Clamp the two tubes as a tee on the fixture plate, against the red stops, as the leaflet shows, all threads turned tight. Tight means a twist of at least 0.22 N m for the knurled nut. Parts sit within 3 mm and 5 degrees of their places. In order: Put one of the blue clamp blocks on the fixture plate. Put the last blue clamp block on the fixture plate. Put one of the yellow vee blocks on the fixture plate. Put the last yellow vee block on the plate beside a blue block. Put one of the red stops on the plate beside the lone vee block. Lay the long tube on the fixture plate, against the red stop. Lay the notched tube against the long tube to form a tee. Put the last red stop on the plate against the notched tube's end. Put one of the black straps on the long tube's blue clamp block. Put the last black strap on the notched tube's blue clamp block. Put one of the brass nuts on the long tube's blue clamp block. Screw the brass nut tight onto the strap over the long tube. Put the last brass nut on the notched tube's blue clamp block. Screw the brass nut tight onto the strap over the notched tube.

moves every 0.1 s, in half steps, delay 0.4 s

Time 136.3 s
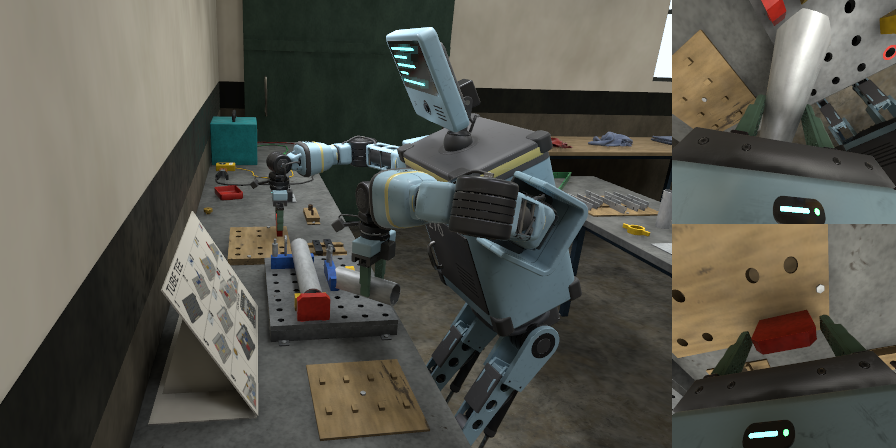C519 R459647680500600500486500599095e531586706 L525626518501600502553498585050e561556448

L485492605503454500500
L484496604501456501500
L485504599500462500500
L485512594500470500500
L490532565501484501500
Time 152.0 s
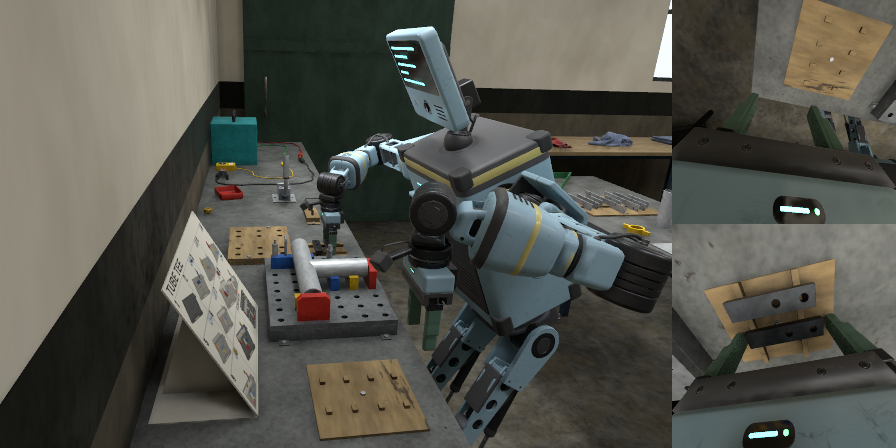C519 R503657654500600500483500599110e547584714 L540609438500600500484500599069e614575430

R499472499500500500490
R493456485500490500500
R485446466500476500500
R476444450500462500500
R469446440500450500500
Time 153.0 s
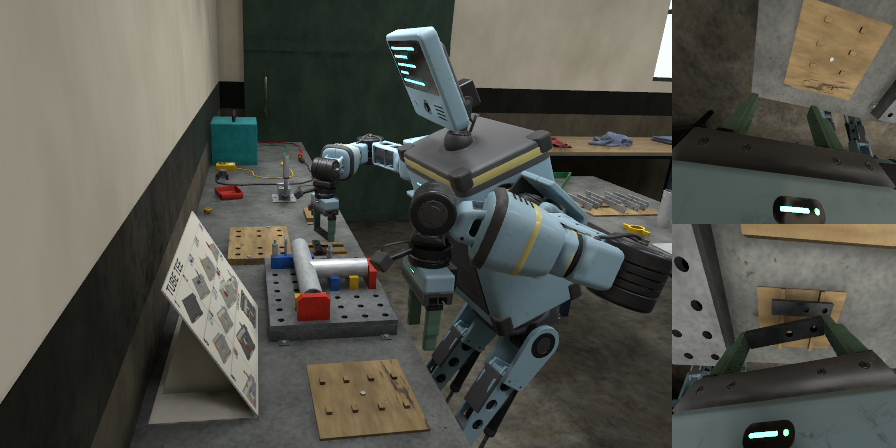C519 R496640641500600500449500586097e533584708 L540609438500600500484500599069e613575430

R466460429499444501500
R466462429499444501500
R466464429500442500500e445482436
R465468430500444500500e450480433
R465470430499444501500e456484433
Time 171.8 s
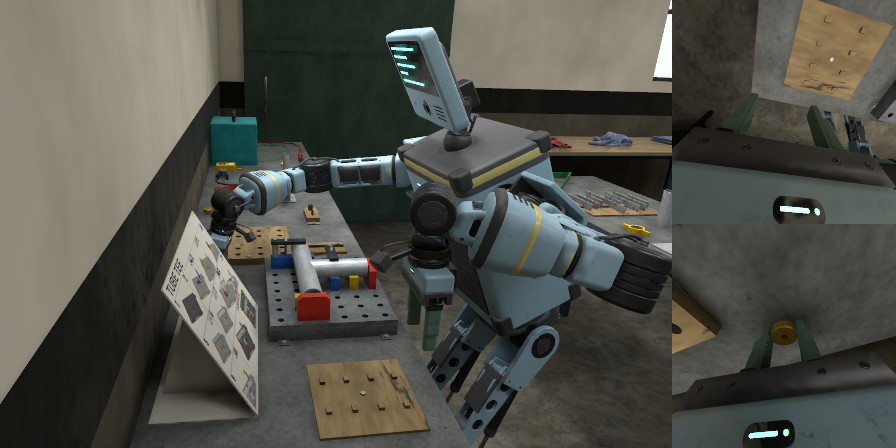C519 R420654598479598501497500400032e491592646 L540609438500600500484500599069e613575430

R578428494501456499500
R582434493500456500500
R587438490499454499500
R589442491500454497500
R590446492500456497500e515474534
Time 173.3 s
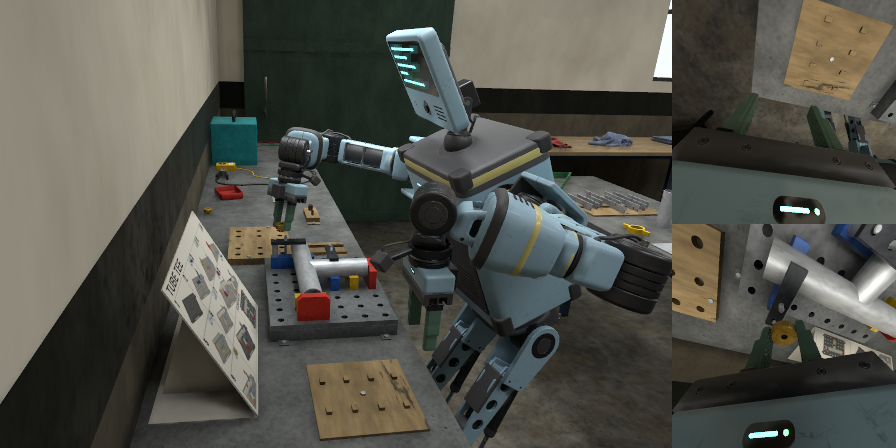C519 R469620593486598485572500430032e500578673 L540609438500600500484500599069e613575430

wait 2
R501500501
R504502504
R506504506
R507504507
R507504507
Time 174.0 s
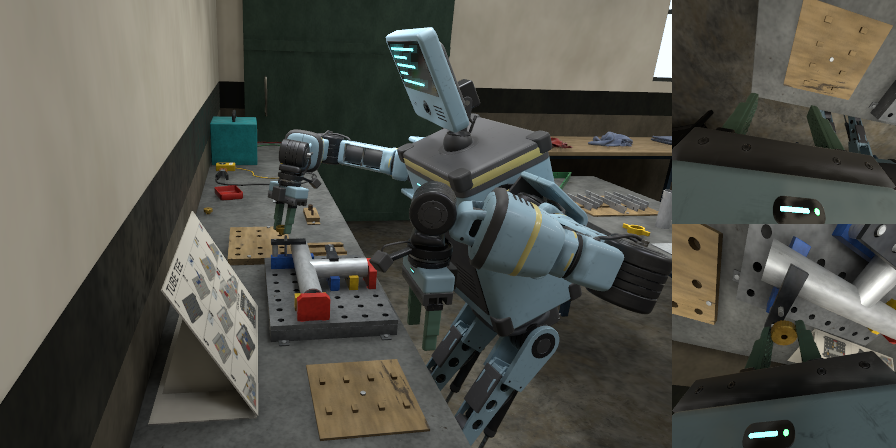C519 R469621593486598485572500430032e500578673 L540609438500600500484500599069e613575430

R507504507
R504506507
R502508504
R500510500
R501512499
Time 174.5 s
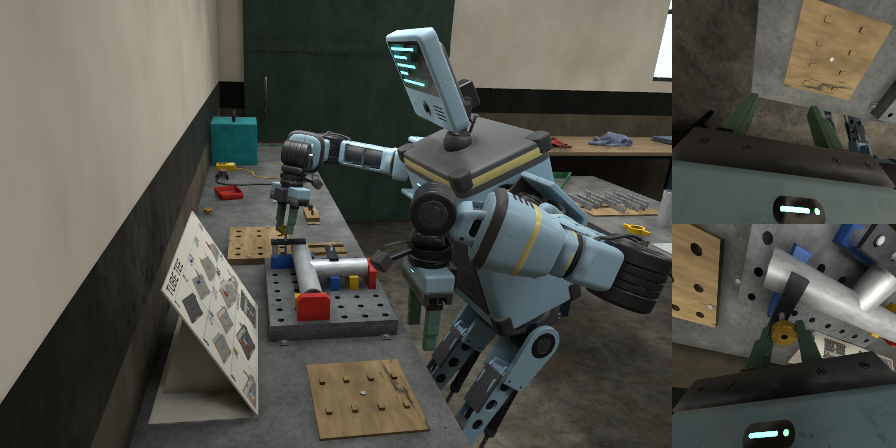C519 R470622594486598485572500430032e501579675 L540609438500600500484500599069e613575430

R499516499
R499512499
R500508500
R500500500
hold
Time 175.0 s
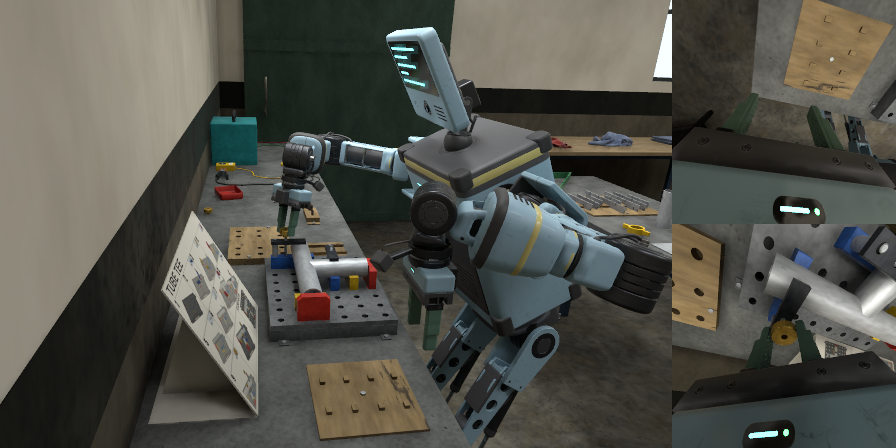C519 R471625595486598485572500430032e501580676 L540609438500600500484500599069e613575430

hold
hold
hold
hold
hold
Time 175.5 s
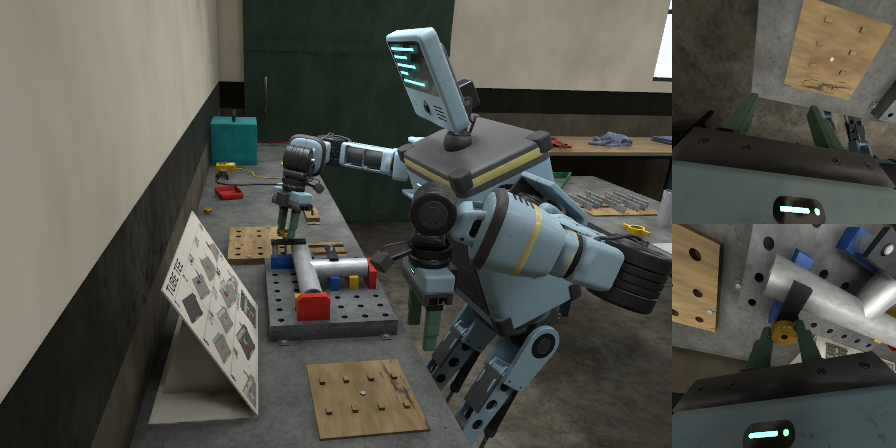C519 R471625595485598485572500430032e501580676 L540609438500600500484500599069e613575430

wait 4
R499500499500500500515
hold
hold
hold
R500500500500498497500
R501500501507498493500
R501498501517500486500
R500498500521500481500
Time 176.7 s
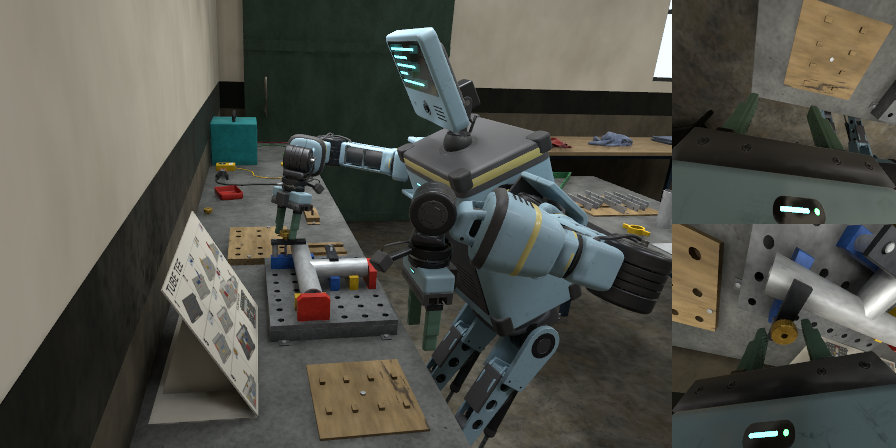C519 R471625595485598485572500430047e501580676 L540609438500600500484500599069e613575430

R500498500521498481500
R501498501514484488500
R501498501504470496500
R500500503500474500500
hold
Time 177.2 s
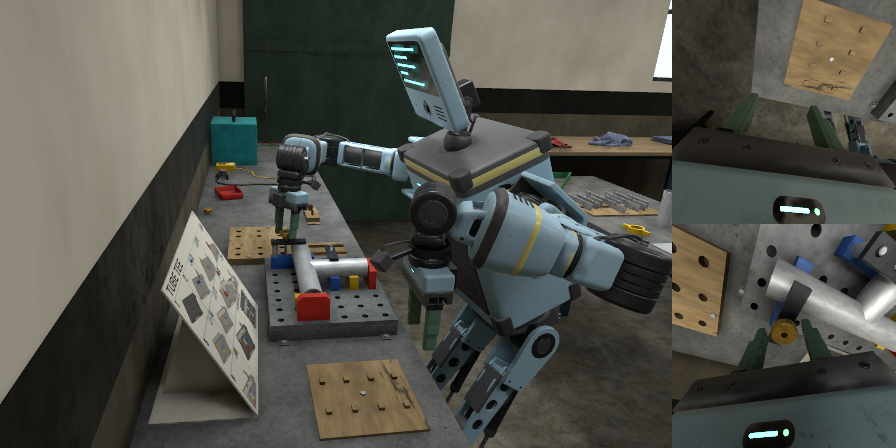C519 R471625595496600496572500431047e497579668 L540609438500600500484500599069e613575430

hold
hold
R500500500500546500481
R500500500500592500500
R500500500500610500500e501490501
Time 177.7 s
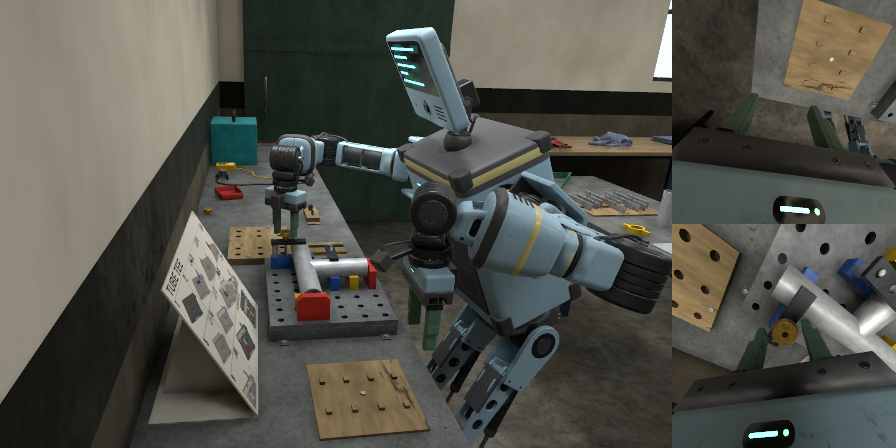C519 R471625596500600500582500443047e497579667 L540609438500600500484500599069e613575430

R499500499500610500500
R500500500500610500500
R500500500500606500493
R500500500500580500504
R500500500500552500500
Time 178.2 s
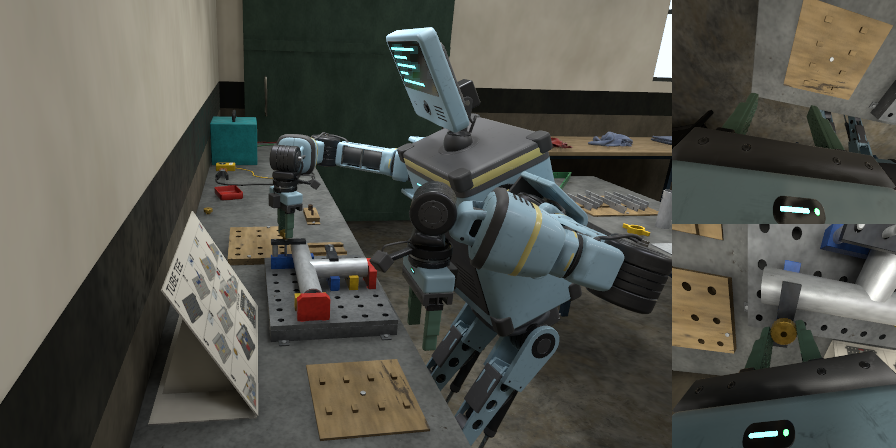C519 R471625595500600500533500406033e497577667 L540609438500600500484500599069e613575430

R500500500500540500500
R500500500500538500500
R500500500500536500500e500494500
R500500500500540500500
R500500500500566500500
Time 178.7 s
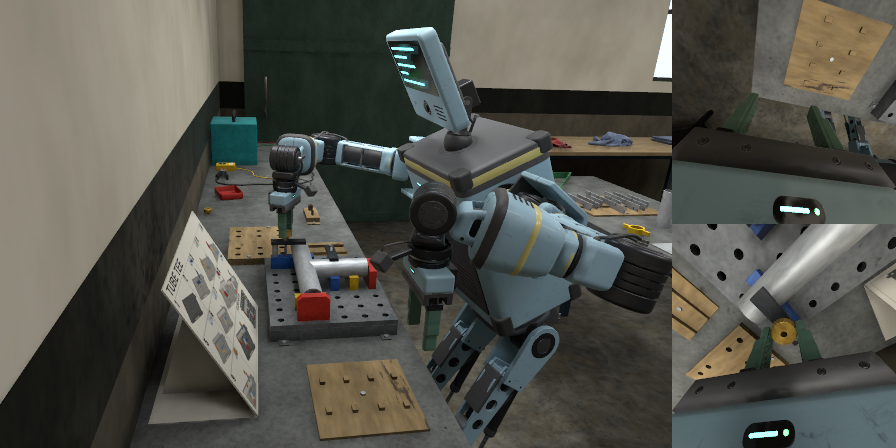C519 R471625595500600500461500408033e497578667 L540609438500600500484500599069e613575430

R499500499501594501500
R499500499501608501500e500492497
R499500499500610500500
R497500500500610500500
R497500500500610500500
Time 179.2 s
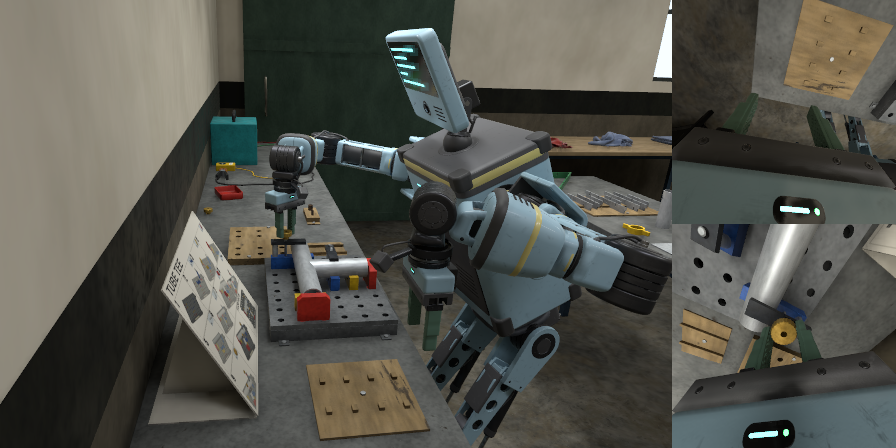C519 R471625595500600500422500437033e497577667 L540609438500600500484500599069e613575430

R497500500500610500500e501490501
R497500500501612501500
R497500500501610501500
R497500500501610501500
R497502500501610501500e500492497
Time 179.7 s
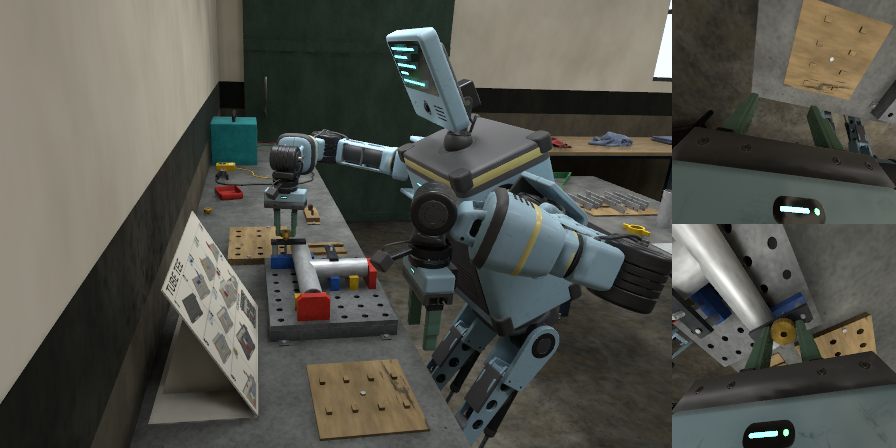C519 R471625595500600500406501533033e497575667 L540609438500600500484500599069e613575430

R497502500501610501500
R497502500501610501500
R496502502503612500500
R496502502501610499500e500492497
R496502502503612500500
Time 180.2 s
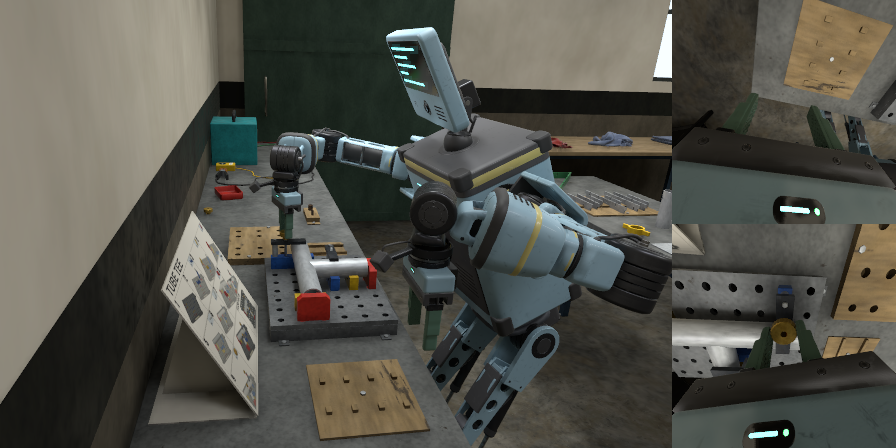C519 R471625595500600499479501598033e497574667 L540609438500600500484500599069e613575430

R497502503501612501500
R497502503501612501500
R497502503501610499500e501486499
R499502501501602499500
R499500501503566500500
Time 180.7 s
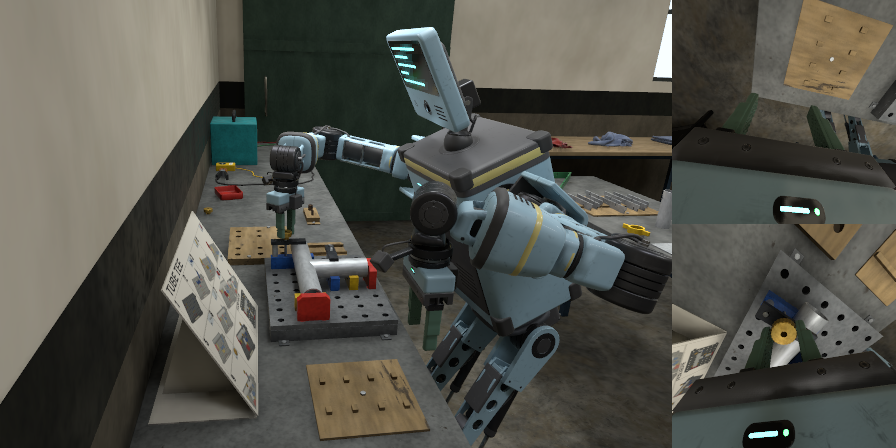C519 R471625595500600500572500569033e497572667 L540609438500600500484500599069e613575430

hold
R499500501500504500500
hold
R499500501500492500512
R499500501500456500500
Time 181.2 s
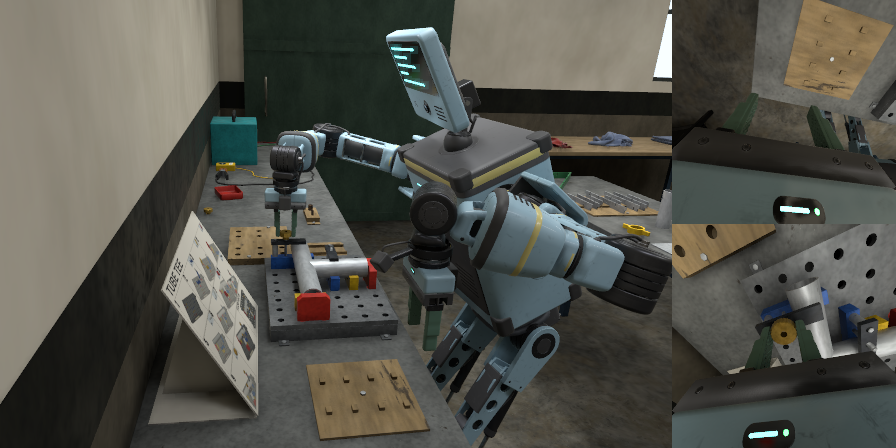C519 R471625595500600500600500496033e498570667 L540609438500600500484500599069e613575430

R499500501500418500500
R500500500500400500500
R500502500500396500500
R500502500500394500500
R500500500500394500500e500500500
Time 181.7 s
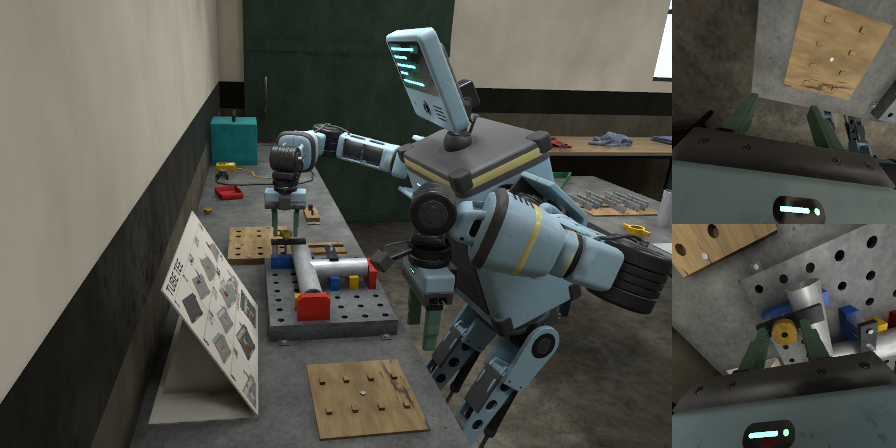C519 R471625595500600500600500509045e498571667 L540609438500600500484500599069e613575430

R500500500500396500500
R501500499500394500500
R500500500500394500500
R500500500499394499500
R500500500499396499500e500500500
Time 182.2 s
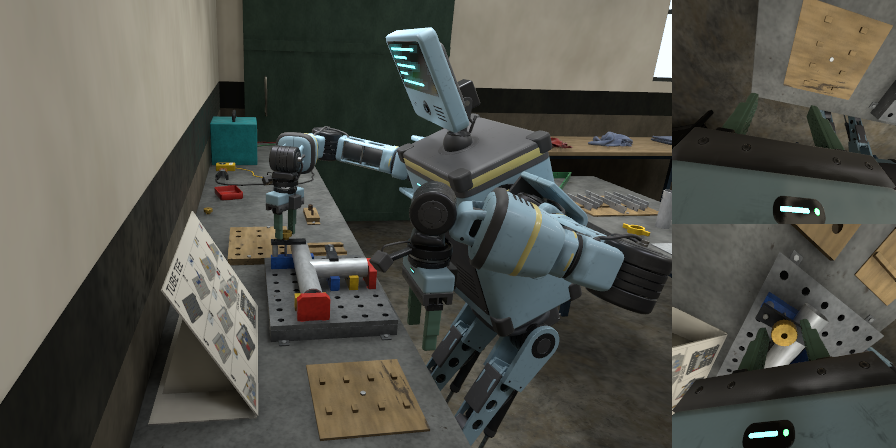C519 R471625596500600500541500591045e497573667 L540609438500600500484500599069e613575430

R500500500500394500500
R500498500499394501500
R500500500500394500500
R500500500500394500500
R500502500499394499500e500502500
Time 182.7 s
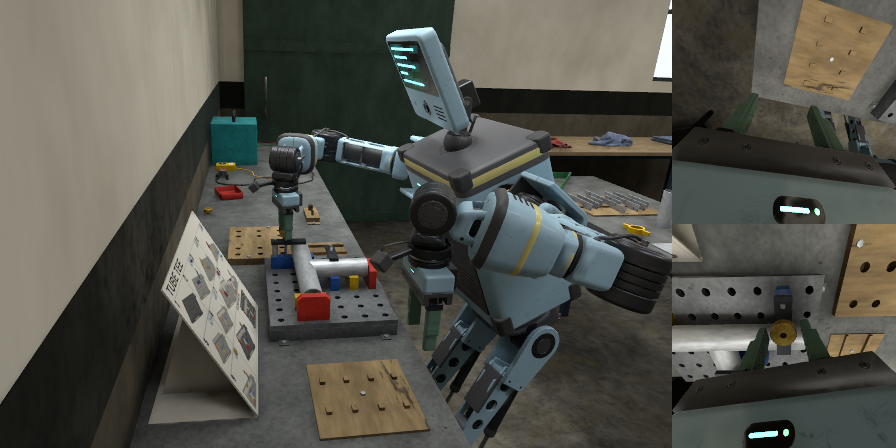C519 R471625595501600500457500590045e497574667 L540609438500600500484500599069e613575430

R500500500499396499500
R500498500500396500500
R500500500500394500500
R499500499500394500500e500500500
R500502500500394500500
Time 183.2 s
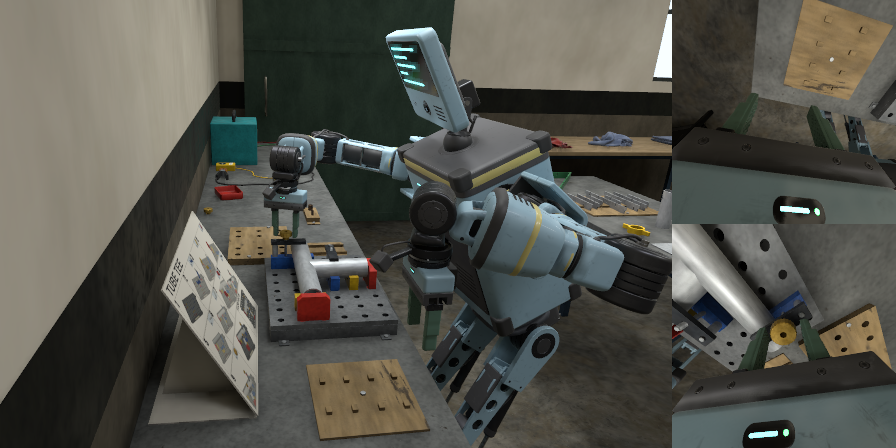C519 R471625595500600500401500513045e497576667 L540609438500600500484500599069e613575430

R500500500499396499500
R500500500499394499500
R500500500500396500500
R500500500500394500500e500500500
R500500500500396500500
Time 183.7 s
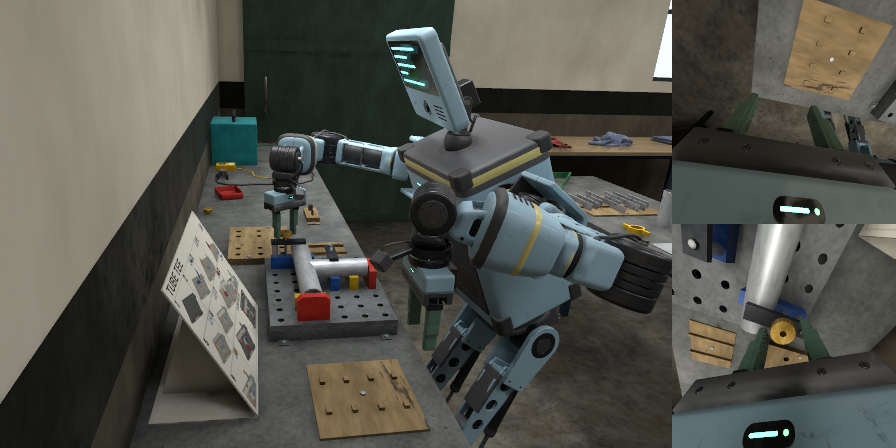C519 R471625595500600500441500419045e497577667 L540609438500600500484500599069e613575430

R500500500500394500500
R500500500500394500500
R500500500500396500500e500500500
R500500500500402500500
R500500500500438500500
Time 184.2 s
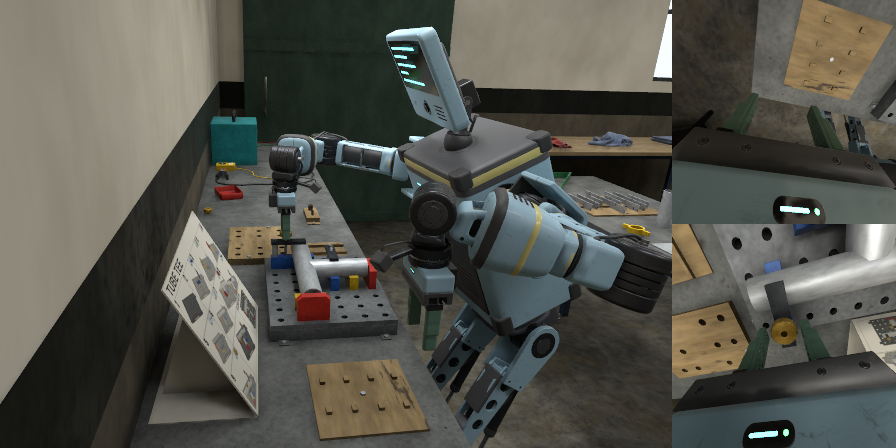C519 R471625595500600500533500406045e497578667 L540609438500600500484500599069e614575430

R500502500500476500500
hold
hold
R500500500500544500484
R500500500500588500500
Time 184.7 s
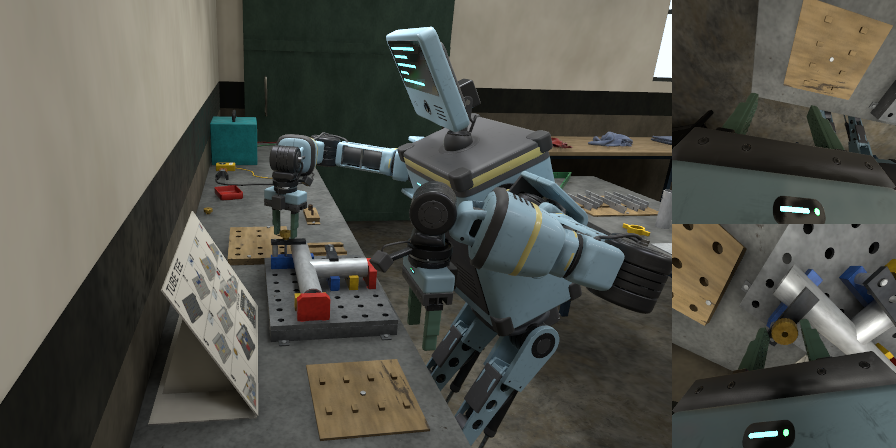C519 R471625595500600500589500454045e497579667 L540609438500600500484500599069e614575430

R500500500500606500500e500494500
R500500500500604500493
R500500500500604500500
R500500500500606500500
R500500500500606500504e501492501
